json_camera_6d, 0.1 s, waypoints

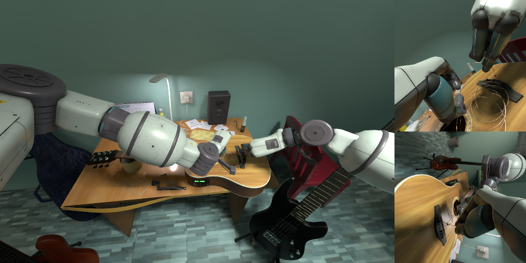R 218 74 641, -24 11 96, -94 22 -26, 0, tips 21 50 154, 27 63 155, 9 56 78. L 127 75 696, 21 37 90, -36 89 -28, 4, tips 24 -41 133, 27 -76 135, 9 -55 92. Base. Head -6 40. Camera 634, 0 -76 -64
{"right": {"position": [0.218, 0.074, 0.641], "rotation": [0.243, 0.969, -0.049, -0.939, 0.222, -0.262], "gripper": 0.000, "thumb": [0.021, 0.050, 0.154], "index": [0.027, 0.063, 0.155], "middle": [0.009, 0.056, 0.078]}, "left": {"position": [0.127, 0.075, 0.696], "rotation": [0.909, 0.265, -0.320, -0.359, 0.890, -0.281], "gripper": 0.004, "thumb": [0.024, -0.041, 0.133], "index": [0.027, -0.076, 0.135], "middle": [0.009, -0.055, 0.092]}, "base": [0.000, 0.000, 0.000], "head": [-0.100, 0.700]}

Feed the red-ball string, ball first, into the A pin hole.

{"right": {"position": [0.218, 0.074, 0.640], "rotation": [0.243, 0.969, -0.049, -0.940, 0.222, -0.260], "gripper": 0.000, "thumb": [0.023, 0.069, 0.148], "index": [0.028, 0.048, 0.149], "middle": [0.009, 0.055, 0.079]}, "left": {"position": [0.126, 0.074, 0.696], "rotation": [0.911, 0.260, -0.319, -0.354, 0.891, -0.284], "gripper": 0.004, "thumb": [0.024, -0.042, 0.134], "index": [0.026, -0.076, 0.135], "middle": [0.009, -0.054, 0.093]}, "base": [0.000, 0.000, -0.001], "head": [-0.113, 0.700]}
